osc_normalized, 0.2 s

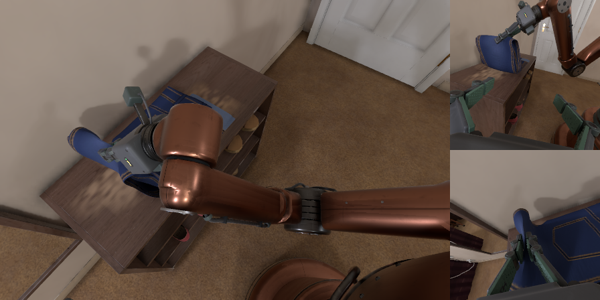R 730 -20 797, 74 26 -62, 12 -96 -27, 9. L 522 204 733, 25 -93 -27, -97 -22 -11, 138. Camera 402 16 1232, 27 -37 -89, -81 -59 0

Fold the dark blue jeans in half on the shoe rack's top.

[0.001, -0.245, 0.047, 0.132, 0.014, -0.034, 0.93, 0.000, 0.000, 0.000, 0.000, 0.000, 0.000, -1.00]
